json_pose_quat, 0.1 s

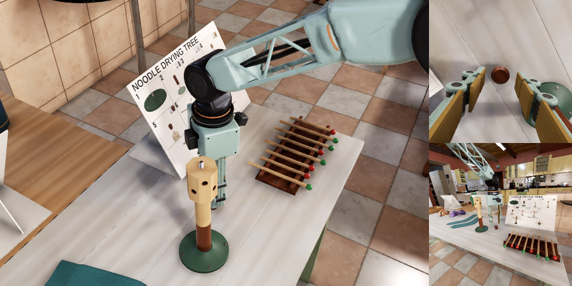R 1012 -191 66, 0 0 -100, -78 62 0, 55. Camera 653 400 856, 38 -63 -67, -86 -51 0
{"arm": {"position": [1.012, -0.191, 0.066], "rotation": [0.000, 0.435, -0.901, -0.003], "gripper": 0.055}}

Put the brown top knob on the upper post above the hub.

{"arm": {"position": [1.012, -0.191, 0.038], "rotation": [-0.003, 0.436, -0.900, -0.002]}}
